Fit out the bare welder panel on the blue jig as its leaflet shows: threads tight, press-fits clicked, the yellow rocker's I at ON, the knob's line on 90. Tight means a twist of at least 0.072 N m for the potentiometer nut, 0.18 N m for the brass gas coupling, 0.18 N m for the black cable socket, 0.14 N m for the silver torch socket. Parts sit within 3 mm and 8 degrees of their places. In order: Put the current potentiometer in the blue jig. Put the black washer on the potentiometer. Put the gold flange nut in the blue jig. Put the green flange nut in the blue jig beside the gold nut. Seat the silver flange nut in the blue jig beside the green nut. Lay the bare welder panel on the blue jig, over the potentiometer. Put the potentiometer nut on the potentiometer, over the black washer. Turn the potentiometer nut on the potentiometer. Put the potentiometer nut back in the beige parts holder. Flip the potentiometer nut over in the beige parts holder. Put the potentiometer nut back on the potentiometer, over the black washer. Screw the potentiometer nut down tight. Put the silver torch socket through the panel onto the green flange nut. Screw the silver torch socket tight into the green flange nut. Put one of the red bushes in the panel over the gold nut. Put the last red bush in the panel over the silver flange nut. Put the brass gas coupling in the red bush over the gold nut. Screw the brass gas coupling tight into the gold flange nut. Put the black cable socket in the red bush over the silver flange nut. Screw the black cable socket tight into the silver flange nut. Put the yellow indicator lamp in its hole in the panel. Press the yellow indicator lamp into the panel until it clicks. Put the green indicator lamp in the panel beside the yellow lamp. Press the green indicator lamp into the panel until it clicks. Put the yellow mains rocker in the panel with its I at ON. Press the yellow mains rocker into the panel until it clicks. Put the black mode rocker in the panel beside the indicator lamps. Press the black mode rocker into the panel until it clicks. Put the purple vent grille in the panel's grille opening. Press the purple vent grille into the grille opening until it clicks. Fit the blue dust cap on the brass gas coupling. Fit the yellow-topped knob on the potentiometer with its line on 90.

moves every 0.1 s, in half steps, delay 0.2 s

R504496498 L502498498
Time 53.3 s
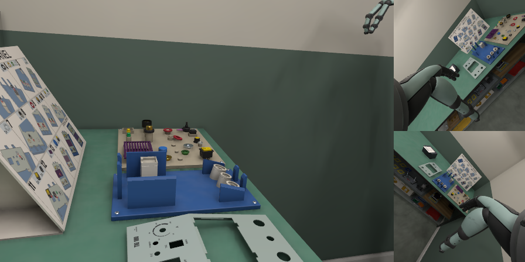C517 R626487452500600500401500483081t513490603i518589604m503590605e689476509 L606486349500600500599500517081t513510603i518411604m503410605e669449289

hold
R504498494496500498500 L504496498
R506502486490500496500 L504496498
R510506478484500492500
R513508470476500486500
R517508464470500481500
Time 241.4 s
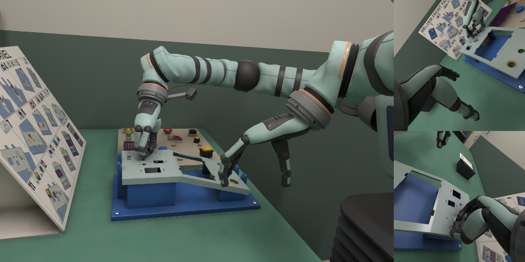C517 R479561391500600499476499403004t515527590i515549592m506537557e538522462 L527551352496600500600504506081t513510603i517412605m503412605e567494281

R502498500500544500500t501509497i502492496m500500498
R502498502500546500500e505472505
R502498502500546500500t501510496i501490495m500501498
R502498500500546500500
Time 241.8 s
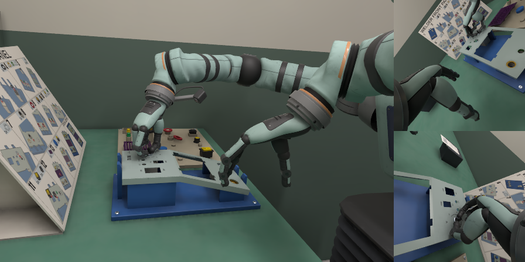C517 R479561391500600499445500416004t515527590i517549591m506537555e540518466 L527551352496600500600504506081t513510603i517412605m503412605e567494281

R502498500500534500500
R504498499500516502500
hold
hold
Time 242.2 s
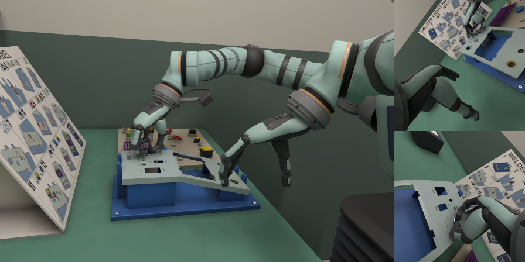C517 R479560392500600499422500438004t515527591i519549592m506538553e541512466 L527551352496600500600504506081t513510603i517412605m503412605e567494281

Rt501508496i498492495
Rt500503499i499497499
Rt500499500i501500500
Rt500499500i502501500
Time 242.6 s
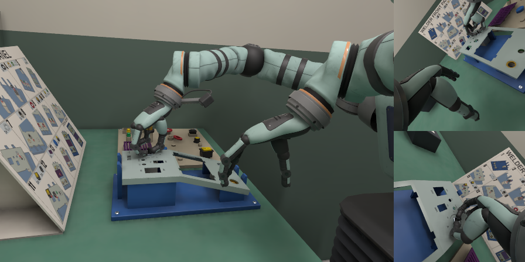C517 R479560392499600499420499439004t515527591i518549592m506538553e541511466 L527551352496600500600504506081t513510603i517412605m503412605e567494281

Rt500497500i501503500
Rt500497500i501503500
R502498500t500496500i500505500m500500501
Rt500498500i499504500m500499504
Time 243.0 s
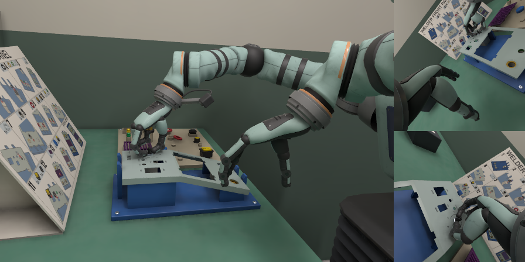C517 R479561392500600499421499439005t515526590i519550592m506538553e541511466 L527551352496600500600504506081t513510603i517412605m503412605e567494281

Rt500501500i497503500m500500505
Rt500501500m499500505
Ri497501500m499500505
Ri498500500
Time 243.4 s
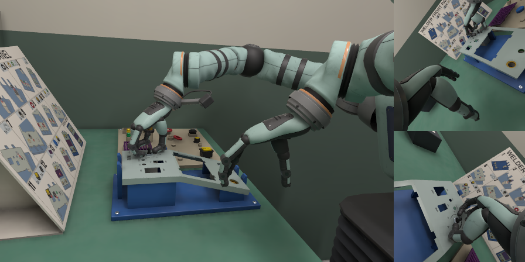C517 R479561391500600499421499439010t514523591i518554592m506537557e541511466 L527551352496600500600504506081t513510603i517412605m503412605e567494281

Rm500499503
hold
hold
R502496500500490500500
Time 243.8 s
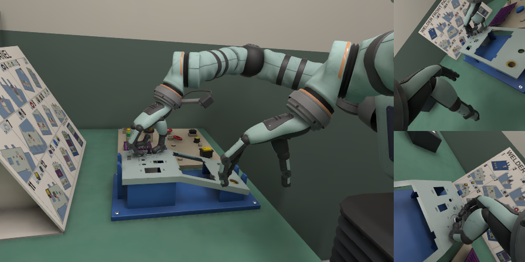C517 R479561391500600499421499439009t514524590i515555592m505537562e541511466 L527551352496600500600504506081t513510603i517412605m503412605e567494281

R502496500500480500500
R502498500500486500500
hold
hold
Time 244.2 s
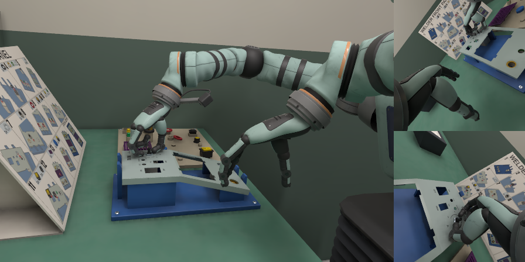C517 R479561391500600499425499433009t514524590i515555592m505536562e541513466 L527551352496600500600504506081t513510603i517412605m503412605e567494281

Rt500503500i500497500
Rt500505500i500495500
hold
Rt500499500i501495500
Rt500500499i500499499
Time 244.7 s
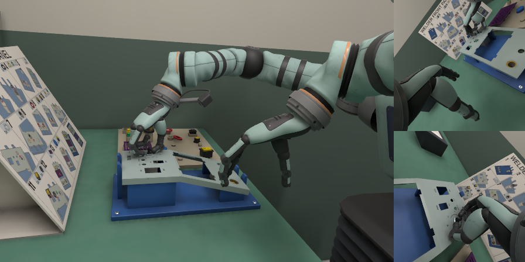C517 R479561391500600499427499432006t514526590i515553592m505536562e541513466 L527551352496600500600504506081t513510603i517412605m503412605e567494281

Rt500502498i500498498m500500498
Rt500504498i500497498
Rt501504499m500500497
hold
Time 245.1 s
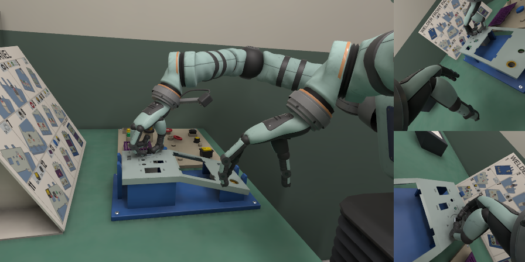C517 R479561391500600499427499432004t514526590i515550591m505536562e541513466 L527551352496600500600504506081t513510603i517412605m503412605e567494281

Rt501504499m500500498
Rt501505498i501496498m500500498
Rt501506498i501495498m500500498
R502496500500502500500t501507498i501494498m500500498
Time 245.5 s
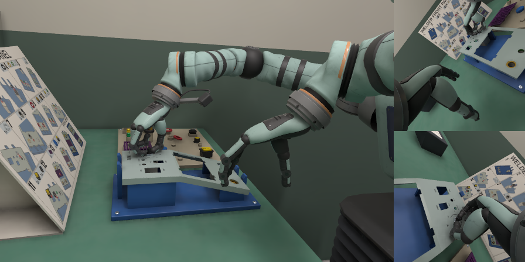C517 R479561392500600499427499432004t515527590i515550591m505536558e541513466 L527551352496600500600504506081t513510603i517412605m503412605e567494281

R502496500500520500500t501507497
R504498499500538500500t501508497i501493497m500501498
R504498499500544500500t501509496i501492496
R502498500500544500500
R502498500500544500500t501510495i502491495m500500498
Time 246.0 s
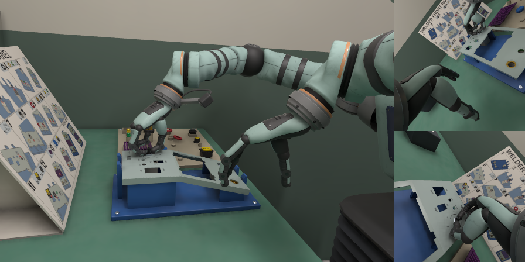C517 R479561392500600499417500444003t515527590i515549592m505537556e541511466 L527551352496600500600504506081t513510603i517412605m503412605e567494281

R502498502500546500500
R504498501502546500500e493480467
R504498499502542500500
R502498500500526500500
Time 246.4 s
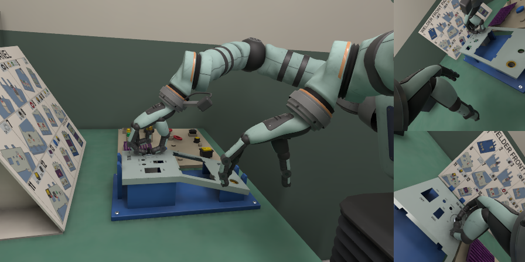C517 R479561392500600499403500475004t514527590i516549592m505537554e541507462 L527551352496600500600504506081t513510603i517412605m503412605e567494281

hold
hold
Rt502508497i501493497m500500499
Rt500503499i500497499
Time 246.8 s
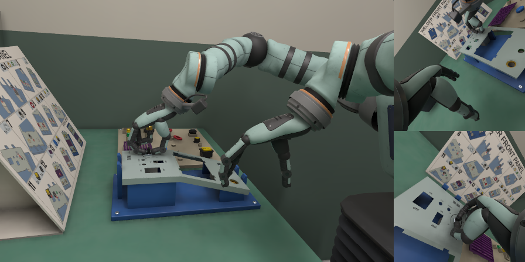C517 R479561392500600499400500495004t514527590i516549591m505537554e540504458 L527551352496600500600504506081t513510603i517412605m503412605e567494281

Rt500499500i500501500m500500501
Rt500498500m500500501
Rt500497500i500503500
Rt500497500i500503500
Rt500497500i500503500
Rt500499500
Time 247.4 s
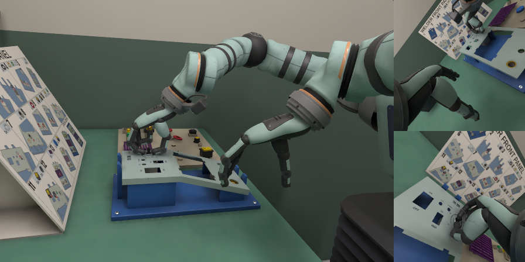C517 R479561392500600499400500495006t514526590i516550591m505537554e540504458 L527551352496600500600504506081t513510603i517412605m503412605e567494281

hold
hold
Ri499501500m500499503
Rm500500505
Ri499501500m500500505
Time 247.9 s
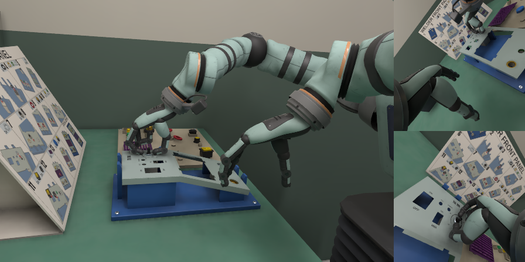C517 R479561392500600499400500495009t514524590i516553591m505537554e540504458 L527551352496600500600504506081t513510603i517412605m503412605e567494281

hold
Rm500500502
R502496500500494500500
R502496500500462500500
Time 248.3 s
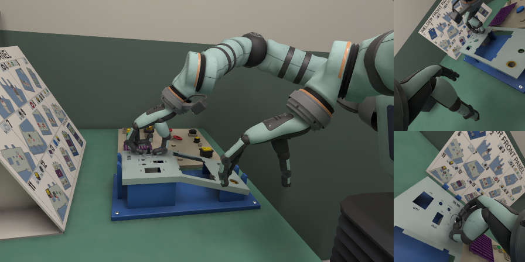C517 R479561392500600499400500495009t514524590i515554591m505537559e540504458 L527551352496600500600504506081t513510603i517412605m503412605e567494281

R504496499500428500500m500500501
R502498500500412500500m500500502
R500496500500410502500
R502496498498408502500
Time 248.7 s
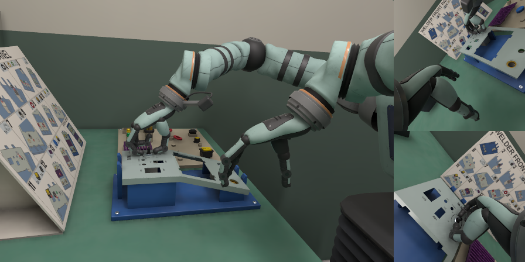C517 R479561391501600500406501467009t514524590i515554591m505537560e541507463 L527551352496600500600504506081t513510603i517412605m503412605e567494281

R502498498498414500500m500500501
R502498498498448500500
R504498499498482500500
hold
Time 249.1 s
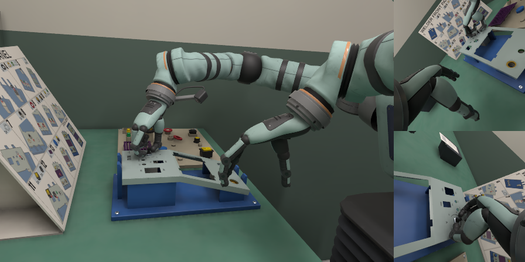C517 R479561391500600500451500413009t514524590i515554591m505537562e540517465 L527551352496600500600504506081t513510603i517412605m503412605e567494281

hold
Rt501502500i500497500
Rt501505500i501495500
Ri500495500
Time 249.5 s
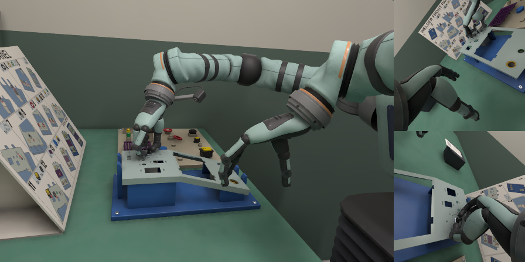C517 R479560391500600499454499411009t514524590i515554591m505537562e540518465 L527551352496600500600504506081t513510603i517412605m503412605e567494281

R502496500i500495500
Rt500497500i500495500
Rt500500499i501498499
Rt500502498i501497497m500500498
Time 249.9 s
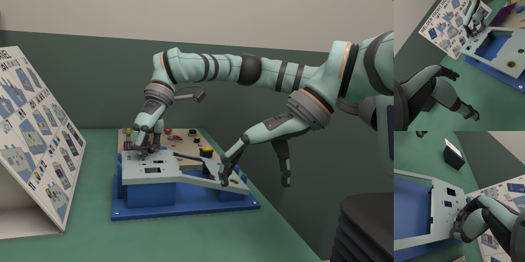C517 R479560391500600499454499411004t515527591i515550592m505537562e540518465 L527551352496600500600504506081t513510603i517412605m503412605e567494281

Rt500505498i500497498
Ri500497499m500500497
Ri501496499m500500497
Rt501506498i501495498
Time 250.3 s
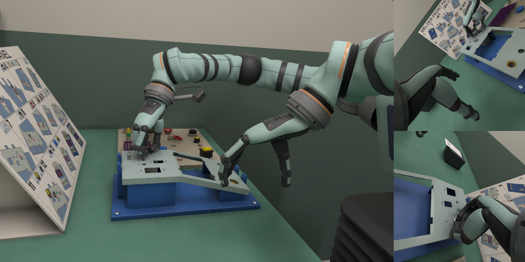C517 R479560391500600499454499411004t515526590i515549591m505537561e540518465 L527551352496600500600504506081t513510603i517412605m503412605e567494281

Rt501507498i501494498m500500497
R502498500500502500500
R502498500500518500500t501508497i501493496m500500498
R502498502500536500500
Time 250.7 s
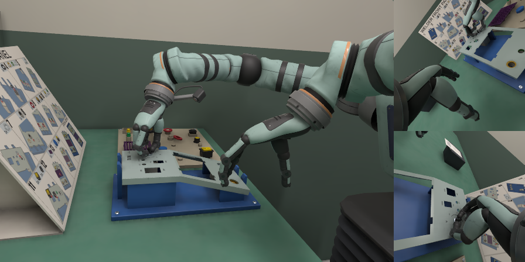C517 R479560391500600499454499411004t515526590i516549592m505537558e540518465 L527551352496600500600504506081t513510603i517412605m503412605e567494281

R502498502500544500500t501509496i501492495m500501498e504472501
R502498500500546500500
R502498500500546500500t501511495i502490495m500501498
R504498501500546500500
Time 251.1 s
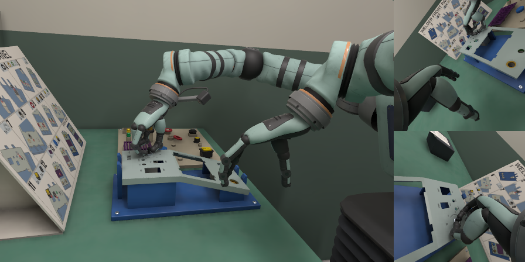C517 R479560392500600500432500427004t515526590i515549592m505537555e541514466 L527551352496600500600504506081t513510603i517412605m503412605e567494281

R504498501500546500500
R502498500500546500500
R502498500500546500500
R502498502500546500500
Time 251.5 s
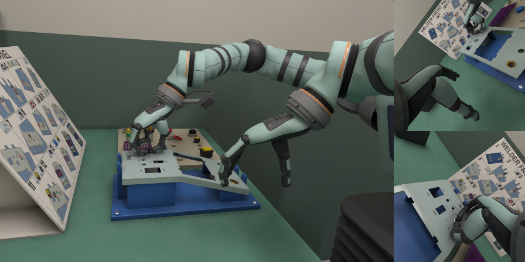C517 R479560392500600500411500455004t514526590i515548592m505538554e541508465 L527551352496600500600504506081t513510603i517412605m503412605e567494281

R504498499500544500500
R504498499500544500500
R502498502500546500500e492482459
R502498500500546500500
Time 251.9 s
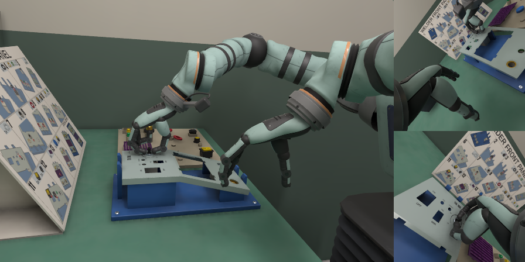C517 R479560392500600499401500488004t514526591i515548592m505538554e540504460 L527551352496600500600504506081t513510603i517412605m503412605e567494281

R504498499502546500500
R504498499502546500500
R504498501500544500500
R504498501500544500500
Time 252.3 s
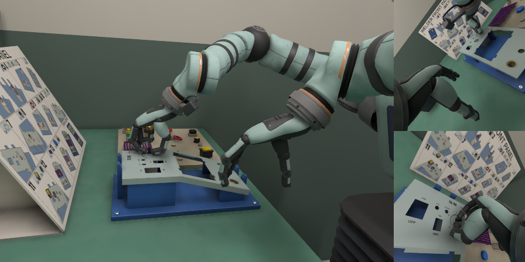C517 R479560392500600500403500523004t514526591i515548592m505538554e539500452 L527551352496600500600504506081t513510603i517412605m503412605e567494281

R504498499500546500500
R502498500500542500500
R502498500502526500500
hold
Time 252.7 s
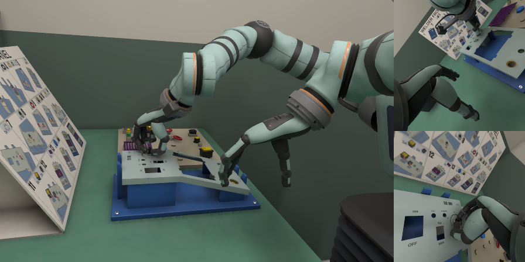C517 R480560392500600499414500551004t514526591i515548592m505538554e539497443 L527551352496600500600504506081t513510603i517412605m503412605e567494281

hold
Rt502509496i502492495m500500499
Rt500503499i500497499
Rt500499500i500501500m500500501
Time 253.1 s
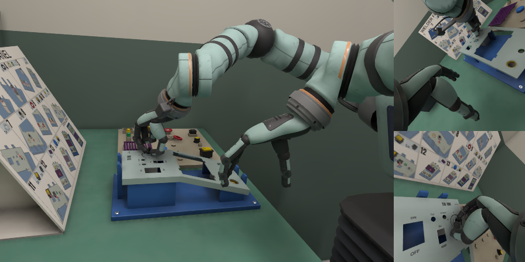C517 R480560392500600500421500561004t514526591i515548592m505538554e539497439 L527551352496600500600504506081t513510603i517412605m503412605e567494281

Rt499498500m500500501
Rt500497500i500503500
Rt500497500
Rt500497500i499506500m500499501
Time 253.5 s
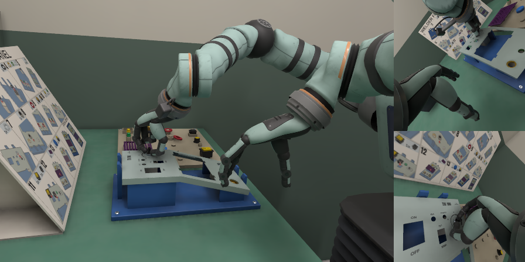C517 R480560392500600500421500561006t514525591i516549592m505538554e539497439 L527551352496600500600504506081t513510603i517412605m503412605e567494281

Rt500499500m500499504
Rm500499506
Rt500501500m500499506
Rm500500504
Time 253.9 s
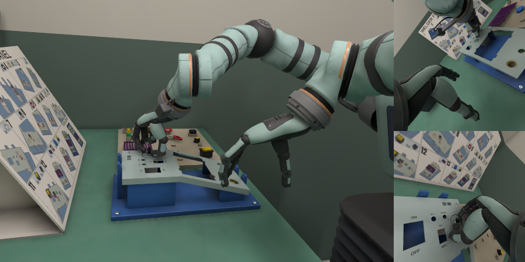C517 R480560392500600500421500561010t514523591i515555592m505537556e539497439 L527551352496600500600504506081t513510603i517412605m503412605e567494281

Ri500500499m500500503
hold
hold
R502498502498458500500
R500498502498414500500
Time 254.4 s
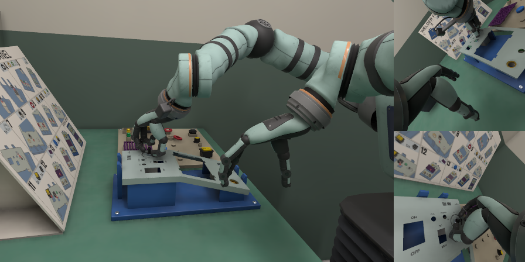C517 R480560392500600500421500561010t514524590i515555591m505536562e539497439 L527551352496600500600504506081t513510603i517412605m503412605e567494281

R501498504500398500500e506532591
R500498502500398500500
R502496498498398500500
R500496500498404502500
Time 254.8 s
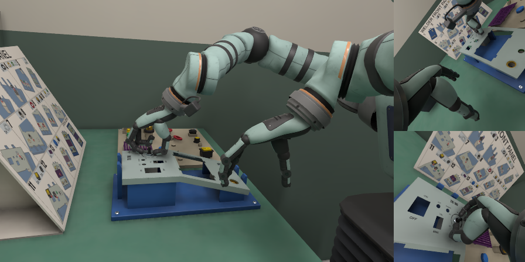C517 R480561392501600500400501504010t514524590i515555591m505536562e539501453 L527551352496600500600504506081t513510603i517412605m503412605e567494281

R500496502498440502500
R500496502
R502496500498496500500
hold
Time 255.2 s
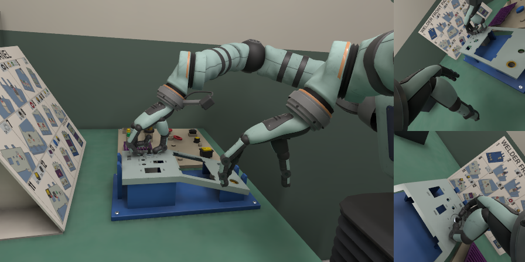C517 R479561392500600500413500452010t514524590i515555591m505536562e541508465 L527551352496600500600504506081t513510603i517412605m503412605e567494281

hold
Rt501502500i500498501
Rt500505500i500496501
Ri500495500
Rt500503500i500495500
Rt500498500i500495500
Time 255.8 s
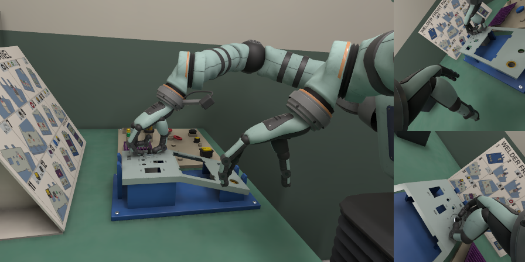C517 R479561392500600500413500451009t514524591i515555592m505536562e541509465 L527551352496600500600504506081t513510603i517412605m503412605e567494281

Rt500497500i500499500
Rt501501498i501497498m500500499
Rt501503498m500500498
Rt501504498i501496498m500500497
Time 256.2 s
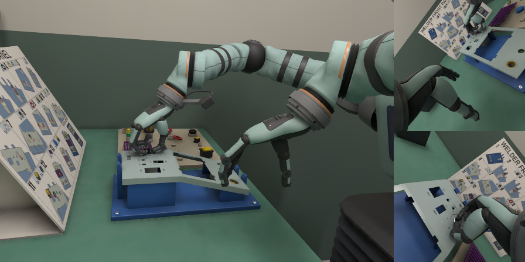C517 R479561392500600500413500451004t514526591i515549592m505536562e541509465 L527551352496600500600504506081t513510603i517412605m503412605e567494281

hold
Rt500504499i500495498m500500498
Rt500505499m500500498
Rt500506498i501494497m500500498
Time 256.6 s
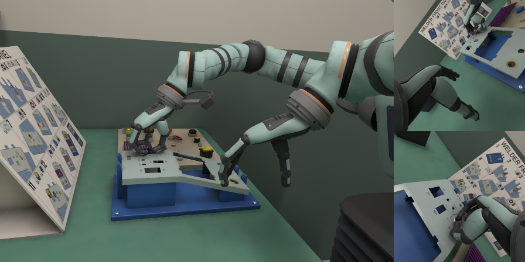C517 R479561392500600500413500451004t515526590i516549591m505537560e541509465 L527551352496600500600504506081t513510603i517412605m503412605e567494281

Rt500507498i501493497m500500498
R502498500500504500500
R502498500500520500500t501508497i502492496m500500498
R502498500500536500500
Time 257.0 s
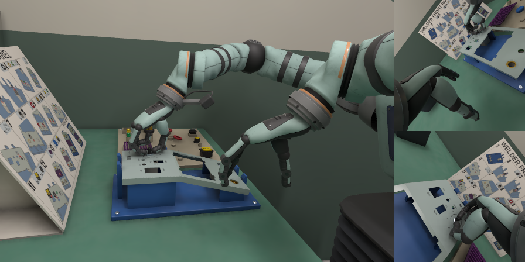C517 R479560392500600500413500451004t515526590i515549592m506537558e541509465 L527551352496600500600504506081t513510603i517412605m503412605e567494281

R504498499500544500500t502510496i502491495m500500498
R504498499500544500500e494480469
R504498499500544500500t502511495i501490494m500501498
R504498499500546500500
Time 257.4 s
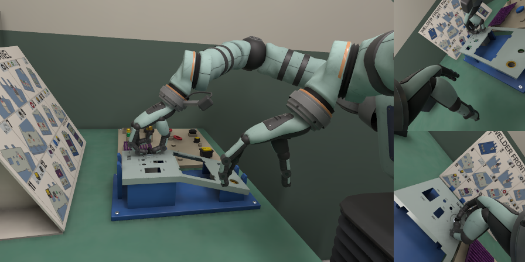C517 R479560392500600499404500472003t514527590i517549592m506537556e541506462 L527551352496600500600504506081t513510603i517412605m503412605e567494281

R504498499500546500500
R504498499502542500500
R502498498502526500500
R502498498
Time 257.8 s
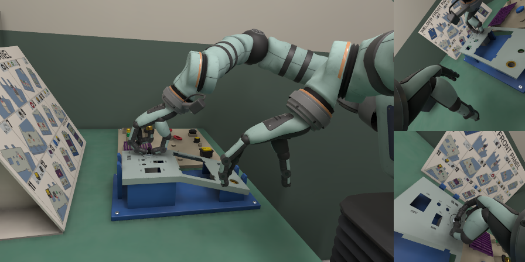C517 R479560392500600499400500507004t515527590i517549592m506538554e540502456 L527551352496600500600504506081t513510603i517412605m503412605e567494281

R504498499500502500500
hold
hold
Rt501508496i499491495m500500499
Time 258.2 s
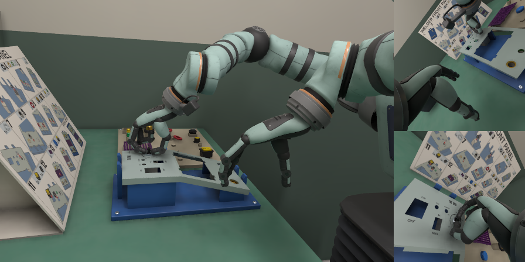C517 R479560392500600500402500518004t515527591i518548592m506538554e539500452 L527551352496600500600504506081t513510603i517412605m503412605e567494281

Rt500503499i499497499
Rt500499500i501500500m500500501
Rt500499500i502501500m500500501
Rt500498500i501503500
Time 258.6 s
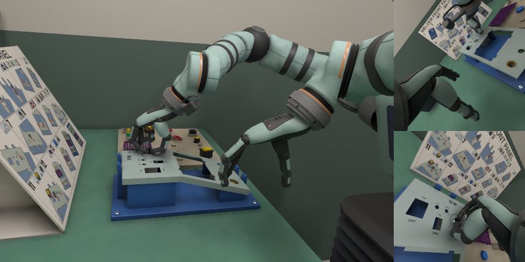C517 R480560392500600500402500518004t514526591i515548592m506538553e539500452 L527551352496600500600504506081t513510603i517412605m503412605e567494281

Rt500497500i501504500
R502498500t500496500i501504500
Rt500498500i499504500m500499503
Rt500501500m500499506
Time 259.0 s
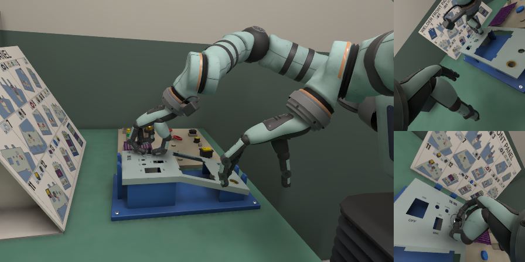C517 R479561392500600500402500518007t514525591i517551592m506538554e539500452 L527551352496600500600504506081t513510603i517412605m503412605e567494281

Rt500501500i498502500m500499506
Ri498501500m500500505
hold
Ri499500500m500500502
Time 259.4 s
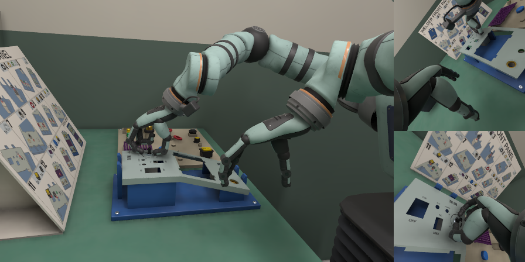C517 R479561392500600500402500518009t514524591i516555592m506536559e539500452 L527551352496600500600504506081t513510603i517412605m503412605e567494281

hold
hold
R502496500500460500500
R500498500500422500500
R500498502500410500500
